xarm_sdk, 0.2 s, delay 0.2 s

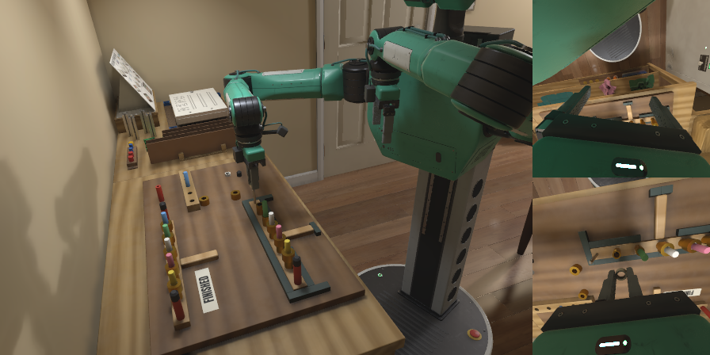R 510 -257 156, 1 0 -100, 32 95 0, 20. L 247 -37 294, -1 0 -100, 67 74 -1, 110. Base. Camera 1006 484 678, -51 -70 -50, -78 62 -8
right.set_servo_cartesian([509.8, -256.9, 156.0, -179.9, 0.4, 161.3])
right.set_gripper_position(157)
left.set_servo_cartesian([247.4, -37.5, 293.8, -179.6, -0.3, 138.1])
left.set_gripper_position(850)
base.move(0.0, 0.0, 0.0)

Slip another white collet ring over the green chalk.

right.set_servo_cartesian([521.3, -206.5, 156.4, -180.0, 0.7, 164.4])
right.set_gripper_position(125)
left.set_servo_cartesian([247.3, -37.3, 293.8, -179.5, -0.3, 138.1])
